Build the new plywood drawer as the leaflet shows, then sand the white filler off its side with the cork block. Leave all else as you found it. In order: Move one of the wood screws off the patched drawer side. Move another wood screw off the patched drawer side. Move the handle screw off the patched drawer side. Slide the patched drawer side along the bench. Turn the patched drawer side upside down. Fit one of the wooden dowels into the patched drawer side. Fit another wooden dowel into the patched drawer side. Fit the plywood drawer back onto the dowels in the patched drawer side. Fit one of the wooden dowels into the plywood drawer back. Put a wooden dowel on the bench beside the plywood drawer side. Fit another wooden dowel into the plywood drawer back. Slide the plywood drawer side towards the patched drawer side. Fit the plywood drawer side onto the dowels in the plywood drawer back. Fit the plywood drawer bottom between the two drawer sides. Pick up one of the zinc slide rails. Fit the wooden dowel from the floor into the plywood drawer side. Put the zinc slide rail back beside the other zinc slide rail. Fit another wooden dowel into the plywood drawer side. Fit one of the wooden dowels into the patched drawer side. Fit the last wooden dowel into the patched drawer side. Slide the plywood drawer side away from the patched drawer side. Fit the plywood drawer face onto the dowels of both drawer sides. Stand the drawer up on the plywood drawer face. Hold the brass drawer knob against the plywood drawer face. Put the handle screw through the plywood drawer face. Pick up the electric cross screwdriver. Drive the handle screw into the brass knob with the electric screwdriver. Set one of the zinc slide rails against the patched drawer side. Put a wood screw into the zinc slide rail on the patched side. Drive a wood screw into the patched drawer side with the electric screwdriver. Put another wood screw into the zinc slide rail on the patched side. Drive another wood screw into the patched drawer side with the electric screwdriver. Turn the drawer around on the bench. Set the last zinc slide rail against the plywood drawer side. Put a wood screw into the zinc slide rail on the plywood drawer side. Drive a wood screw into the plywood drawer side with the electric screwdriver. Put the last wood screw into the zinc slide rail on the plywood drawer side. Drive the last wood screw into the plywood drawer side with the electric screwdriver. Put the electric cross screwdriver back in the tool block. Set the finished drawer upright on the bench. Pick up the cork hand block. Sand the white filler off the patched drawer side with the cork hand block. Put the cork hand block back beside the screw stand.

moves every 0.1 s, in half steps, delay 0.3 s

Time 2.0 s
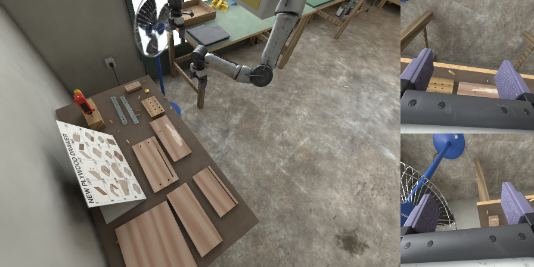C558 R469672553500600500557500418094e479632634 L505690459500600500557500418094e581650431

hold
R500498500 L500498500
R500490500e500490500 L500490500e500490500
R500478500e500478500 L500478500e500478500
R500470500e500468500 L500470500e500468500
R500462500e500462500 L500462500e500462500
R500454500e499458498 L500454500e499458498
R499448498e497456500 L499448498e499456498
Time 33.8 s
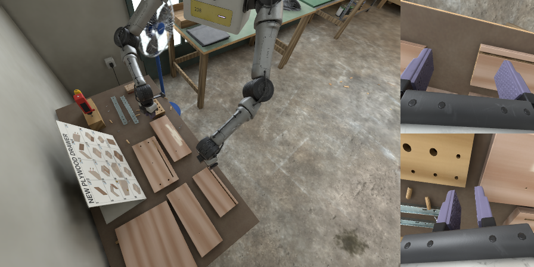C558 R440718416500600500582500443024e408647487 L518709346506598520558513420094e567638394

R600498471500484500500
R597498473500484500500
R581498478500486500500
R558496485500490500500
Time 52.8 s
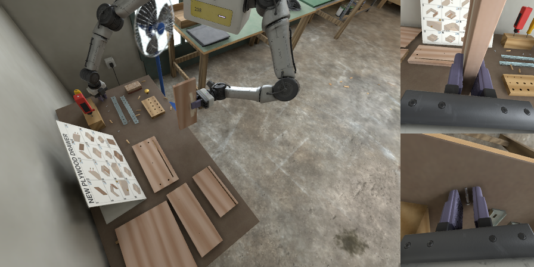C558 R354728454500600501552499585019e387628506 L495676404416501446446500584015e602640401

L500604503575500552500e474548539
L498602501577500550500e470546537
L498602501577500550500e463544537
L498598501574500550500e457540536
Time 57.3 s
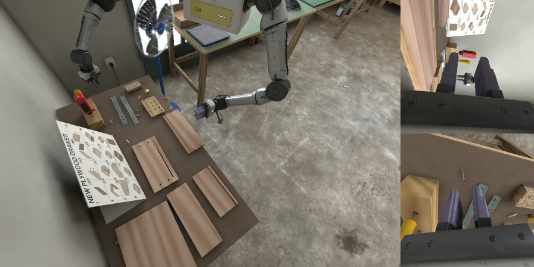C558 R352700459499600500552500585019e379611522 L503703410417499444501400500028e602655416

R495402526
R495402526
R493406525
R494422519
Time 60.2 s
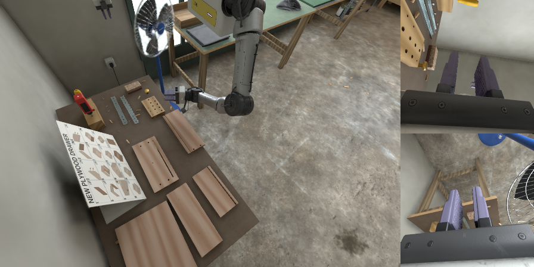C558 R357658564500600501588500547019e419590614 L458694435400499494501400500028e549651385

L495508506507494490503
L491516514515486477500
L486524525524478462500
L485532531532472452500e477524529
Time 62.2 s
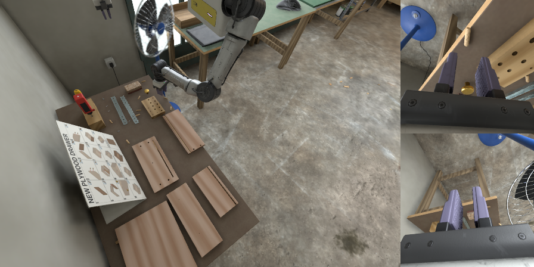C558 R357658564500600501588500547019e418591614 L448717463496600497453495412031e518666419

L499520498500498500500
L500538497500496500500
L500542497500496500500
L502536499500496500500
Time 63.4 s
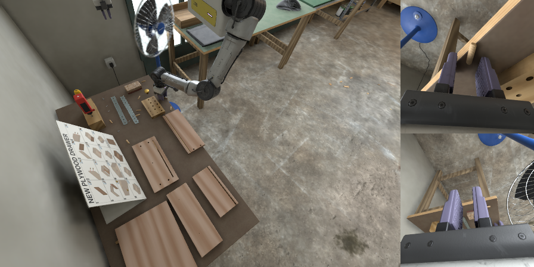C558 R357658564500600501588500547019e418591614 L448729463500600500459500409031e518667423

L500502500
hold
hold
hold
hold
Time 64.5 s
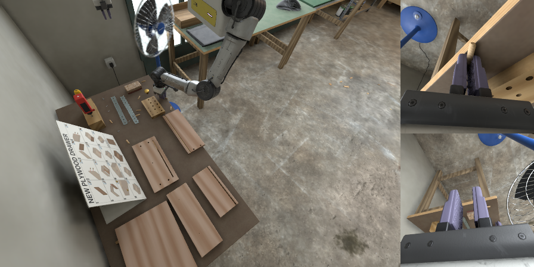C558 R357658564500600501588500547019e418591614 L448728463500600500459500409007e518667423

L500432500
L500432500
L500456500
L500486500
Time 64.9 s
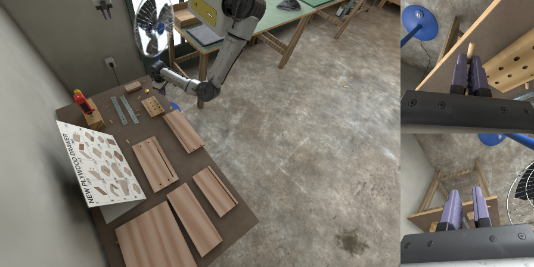C558 R357658564500600501588500547019e418591614 L448716463500600500459500409007e518666421

hold
hold
B500500501
B500500508
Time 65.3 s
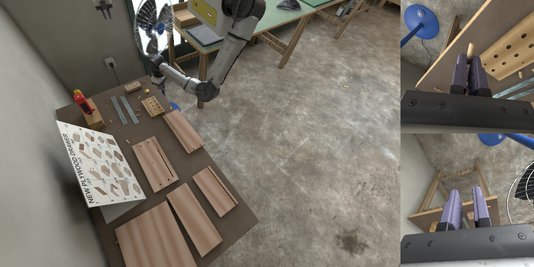C558 R357658564500600501588500547019e418591614 L448709463500600500459500409007e517665419

B500500520
B500500535
B500500549
B500500560
B500500568
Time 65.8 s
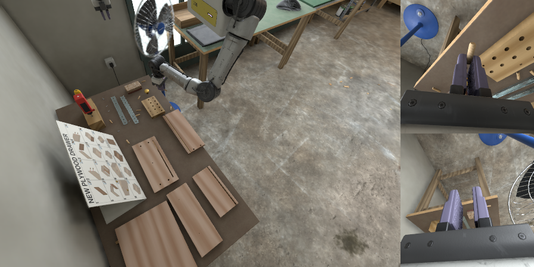C558 R356658560500600501587500549019e416591611 L449709461500600500461500408007e519665419

B500500572
B500500574
B500500573
B500500568
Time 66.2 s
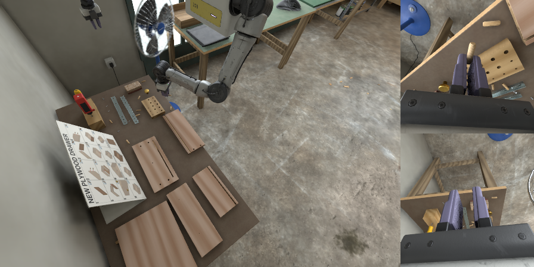C558 R349658530500600501578499563019e399591591 L457709449500600500477500403007e534665419

B500500561
B500500550
B500500537
B500500523
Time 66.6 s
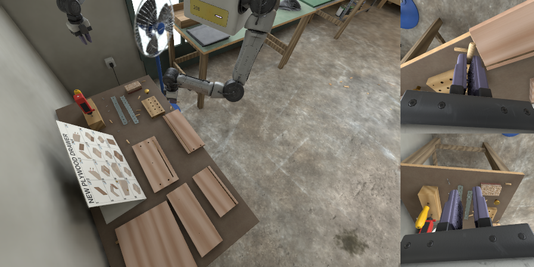C558 R347658496500600501564499577019e384591562 L469709437500600500496500400007e552665423

hold
hold
R502500499 L500500500503502500500 B500500500
R519508489499502496500 L506502491512508506500
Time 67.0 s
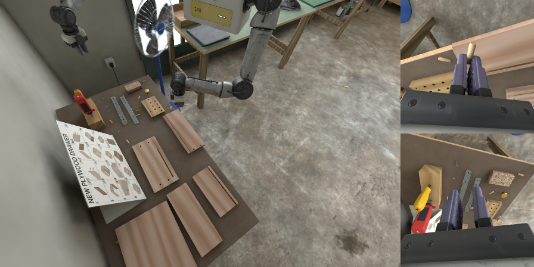C558 R350658470500600501553499585019e378591544 L480709429500600500510500401007e561665426

R540518473496506491500 L513504478524514512500
R566528454493510483500 L522506462538520522500
R581534445492512479500 L526506454548526532500
R589536439493512478500 L528504447549524543500
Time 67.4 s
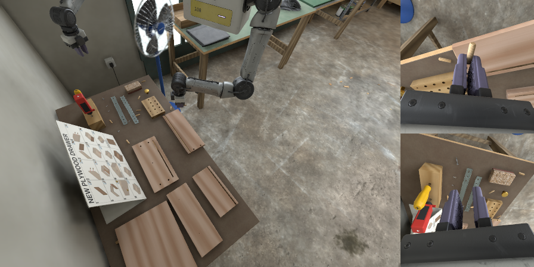C558 R351658470500600501553499585019e378591543 L480709429499600502509502400007e563665426

R591538441493514478500 L527502445543518552500
R591538441492516476500 L526500444537512560500
R589536442494516475500 L525500442530504565500
R591536441497514475500e501532454 L527500438523494568500
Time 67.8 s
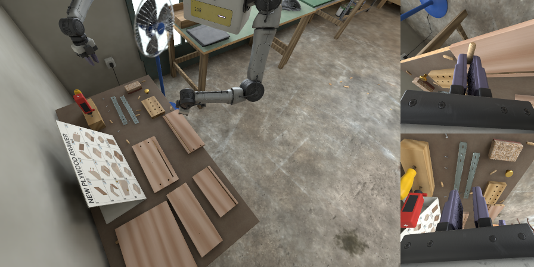C558 R368665458514599495559496580019e377596537 L485710420480591536487534407007e574663421

R591536441497514475500 L525500437515484568500
R588536440498516477500 L524500435506476565500
R589536442499518476500 L524500435497468564500
R589536442501518474500 L525500432491460559500
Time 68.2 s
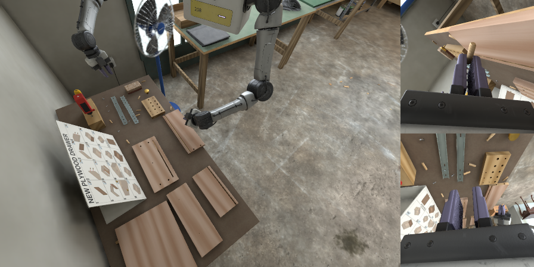C558 R387674446531594488567487574019e377603528 L490710407445562556465543417007e584664423

R589536442501516474500 L526500431488452551500
R588536440501516474500e520546443 L526502431484446542500
R588534440504518475500e523544443 L526502431479440533500
R586534442504518475500e529548444 L528504430478436524500
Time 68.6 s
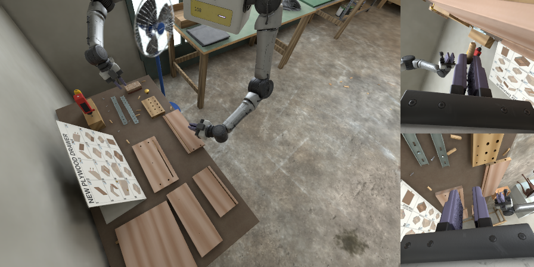C558 R406681433546587483572475565019e379612517 L496710392413529539468526409007e587668432

R589534442505518474500 L527504433477436517500
R589536442507518475500 L516506444483448510500
R588536440508518474500 L498508457489464505500
R587534439508518474500 L479510471494480502500
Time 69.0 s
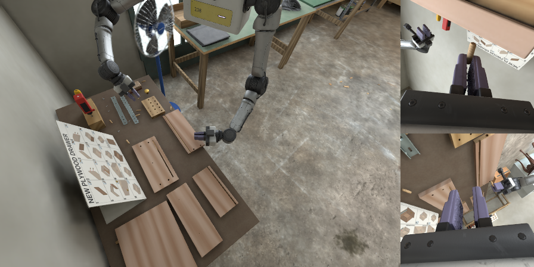C558 R425689420559578478573459555019e384623505 L503711377400507496505508400007e584673444

R586534442509518476500 L470510482
R587534443511518475500e561546445 L478506494
R588534440511518475500e566544444 L492502499
R588534440512518476500e574544446
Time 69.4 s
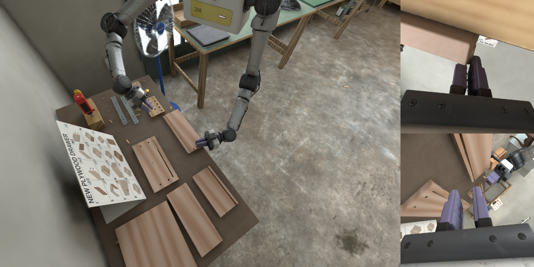C558 R445697407570566474570442542019e395635493 L504713367406500467533500406007e576675449

R587536443515518477500e583544447
R586536442517518475500e590538447
R585534443515518477500e595534447
R570528454513514481500e584524456
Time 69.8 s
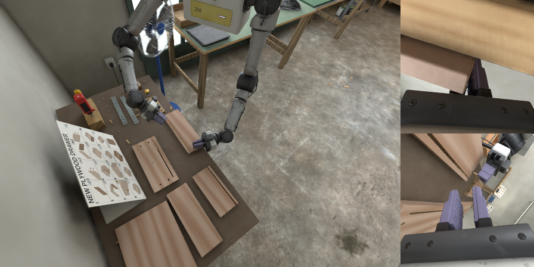C558 R461703396577556470563429529019e409645481 L501714366406500467533500406007e573675447

R548520467509510486500e565512467
R521510482504506492500
hold
hold
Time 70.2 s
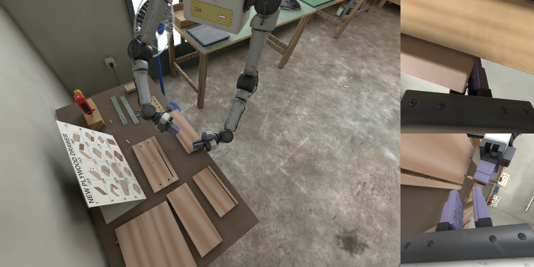C558 R481711383583545466551415511019e429652470 L501714366406500467533500406007e573674447

hold
L500504500
L500510500
L499510498
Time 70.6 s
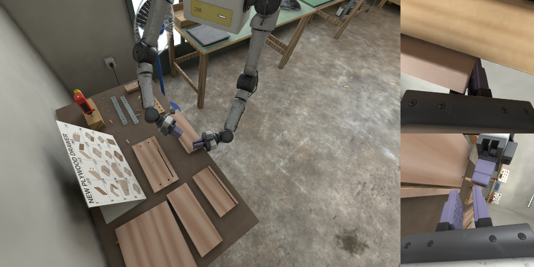C558 R484712381584542465548413508019e433653468 L501714366406500467533500406007e573674447

R500500500 L499508498
L500508500
L501510502
L500510500
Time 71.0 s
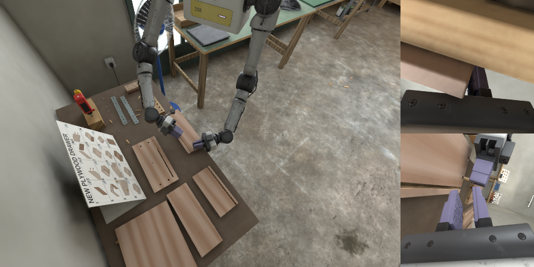C558 R484712381583542465548413508019e433653468 L501715366406500467533500406007e572674447

L500510500
hold
hold
hold
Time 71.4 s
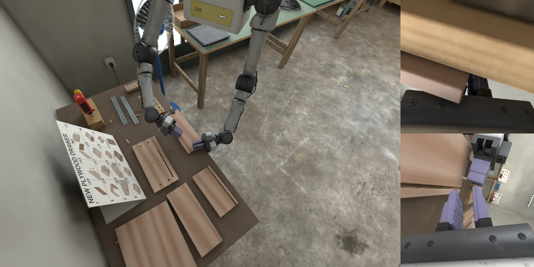C558 R484712381583542465548413509019e433653468 L501717366406500467533500406007e571674446

L500506500502500499510
L500506500502500499509
hold
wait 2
R500500500
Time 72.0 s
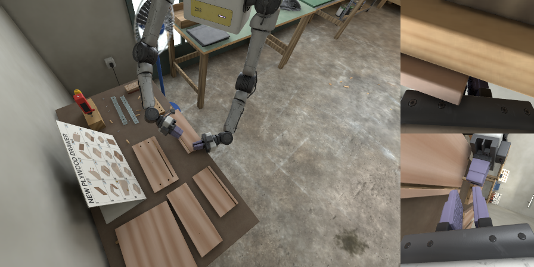C558 R484712381583542465548413509019e433653468 L501717366406499467533501406007e571674445

L500494500
L500486500
L501482502
L501482502
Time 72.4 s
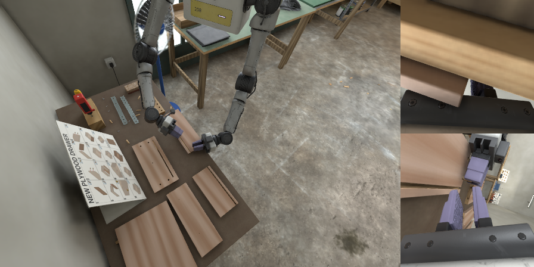C558 R484712381583542465548413509019e433653468 L501718366406500467533501406016e570674445

L497486500498500501485
L493492498
L492498496500500500500
hold
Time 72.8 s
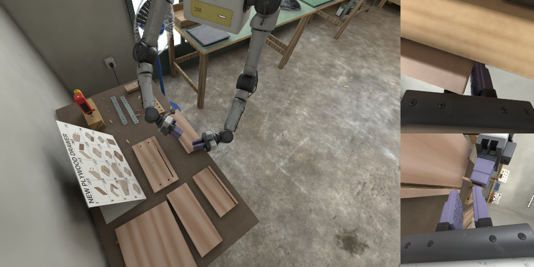C558 R484712381583542465548413509019e433653468 L501714366406500467533500406016e572674447

L500500500
hold
hold
hold
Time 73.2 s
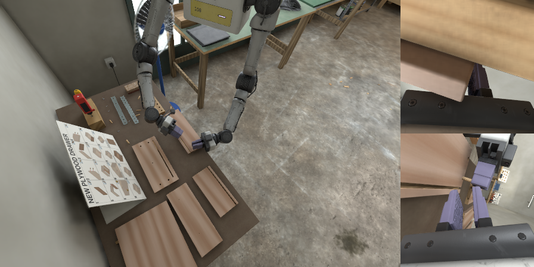C558 R484712381583542465548413509019e433653468 L500714366406500467533500406003e572674447

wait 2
L500506500
L501512502
L501514502
L501518502
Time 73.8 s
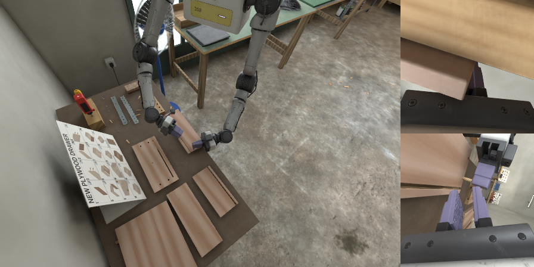C558 R484712381583542465548413509019e433653468 L500714366406500467533500406000e572674447

hold
hold
hold
L502514503
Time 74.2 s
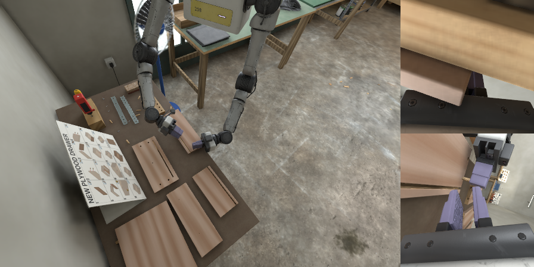C558 R484712381583542465548413509019e433653468 L500715366406499467533500406000e571674446

L502518503
hold
hold
L504518505
L504520505
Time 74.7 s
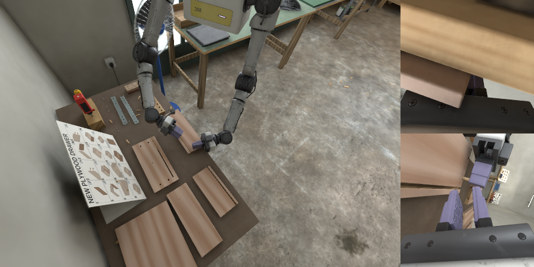C558 R484712381583542465548413509019e433653468 L500715366406498467533500406000e570674446

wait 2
L501506502
L500494500
L500490500
hold
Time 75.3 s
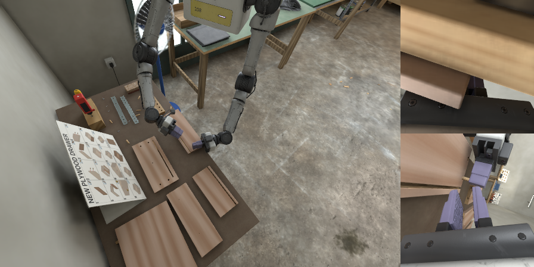C558 R484712381583542465548413509019e433653468 L500715366406497467533500405000e570674446

hold
hold
R482500509 L512498503
R460500520 L523494511499500498530
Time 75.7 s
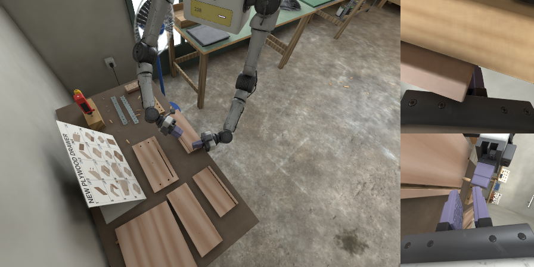C558 R484712381583542465548413508019e433653468 L500714366406500467533500406000e571674447

R435502533 L525488527494506492500e545506521
R418502540 L513484545489516485500
R408500543 L487482564480528473500
R408500543e448490541 L461482578473538463500
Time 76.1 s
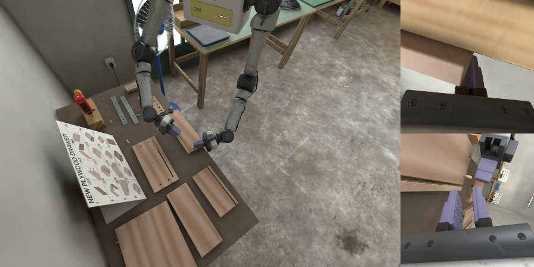C558 R480712383583542465548413509019e430653470 L502713366406500467533500406000e574675448

R408500543e450488537 L450482584469544458500
R409500542e457488536 L450482584468546456500
R412500542e463488534 L453484584468546456500
R409500542 L453486584468546456500
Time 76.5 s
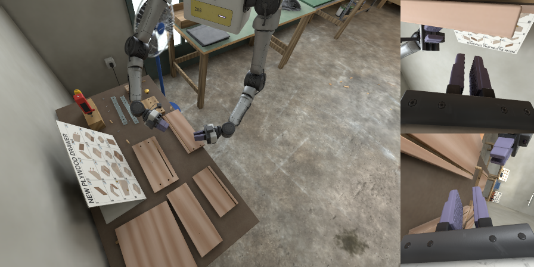C558 R461712392583543465548413508019e419652479 L500710379403516484513482402017e586675452

R408500543 L453494584470544455500
R411500541 L453498582470544455500
R429500535 L458506581468544456500
R449500525 L458512578468546456500
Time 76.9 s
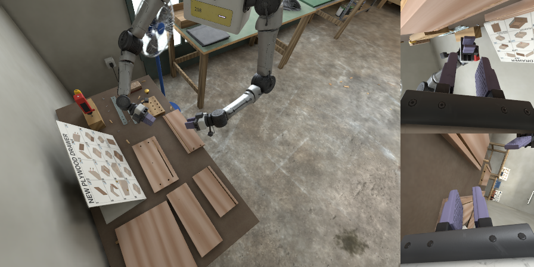C558 R442712401583542465548413509019e411649486 L490706398411545509472462412030e594671444

R475502513 L458518578470546455500e426500477
L457522576470544455500
R499500498 L458526578470544455500
L458528575468544456500
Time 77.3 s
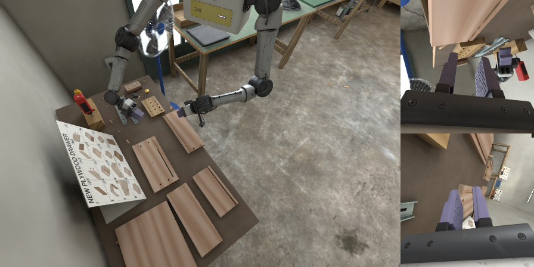C558 R426712408583542465548413508019e407648490 L480707415436574520434460437030e586670435

L458528575469544458500
L459528572471542457500
L468522558477534465500
L475514541482526476500
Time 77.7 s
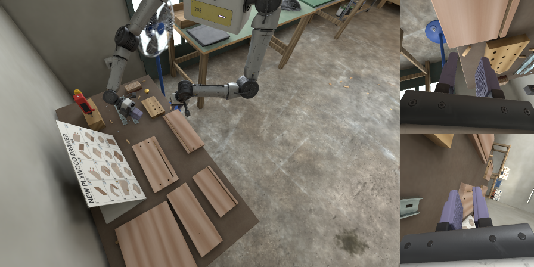C558 R425712409584542465548413508019e407648490 L471713432471594515407476471030e566669432

L490506520491514487500
L498502507496504495500
hold
hold
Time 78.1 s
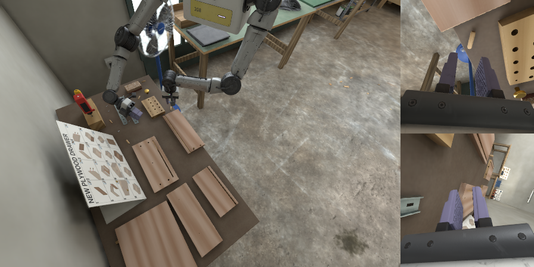C558 R425712409583543465548413508019e407648490 L464718444498600502400498499030e546666435

L500518500
L500536497500498500500
L500542497
L500536500501498502500
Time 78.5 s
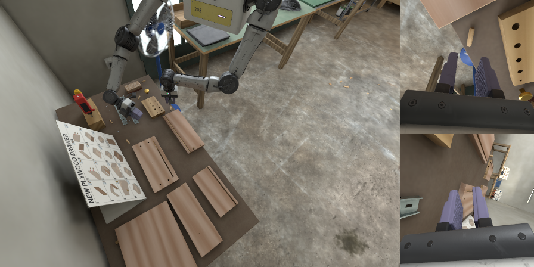C558 R425712409584542465548413508019e407648490 L464718445500600500400500501030e544665435

L500528500
L502522499
L500514500500500500500
hold
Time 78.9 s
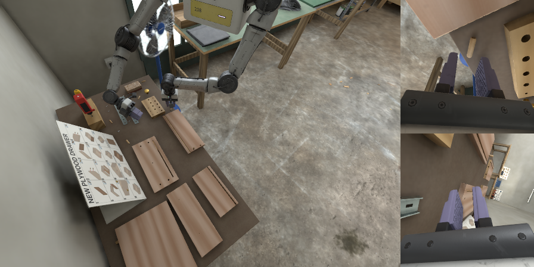C558 R425712409583543465548413508019e407648490 L464726445500600500400500500030e544666437

hold
L500502500500500500470
hold
hold
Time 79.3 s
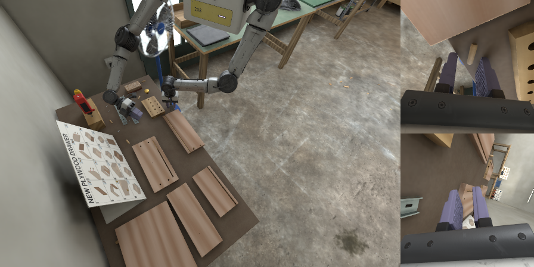C558 R425712409584542465548413508019e407648490 L464729445500600500400500500031e544666438

hold
hold
hold
hold
hold
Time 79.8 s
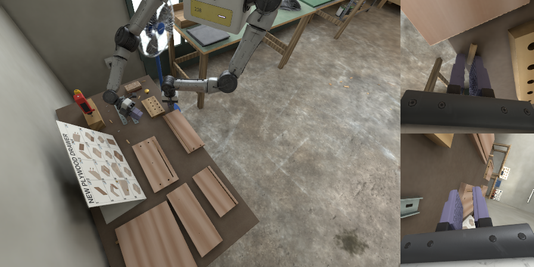C558 R425712409583542465548413508019e407648490 L464729445500600500400500500008e543666438

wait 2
L500490500
L500476497501498502500
L502460486500492507500
L504450472501484514500
L509450444503472528500
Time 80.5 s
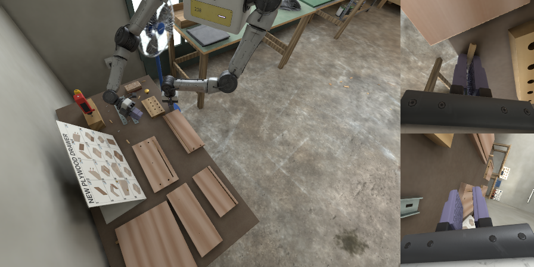C558 R425712409583542465548413508019e407648490 L464728445500600500400500500007e544666438

L514454421505460541500
L517456408510452547500e592514490
R504500499 L520458409513452548500e590514501
R521500495 L534472415517454550500
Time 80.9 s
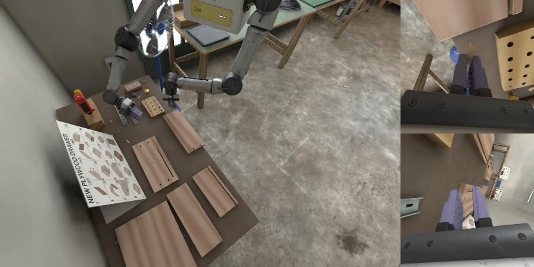C558 R425712409583543465548413508019e407648490 L464718439488599501401489488007e551667433

R545500487e503502500 L551488421519456550500
R578502478500500500500e509506496 L566500427524458549500
R598502471e518512491 L570506429529460550500
R605500467e527516485 L571506431532464551500
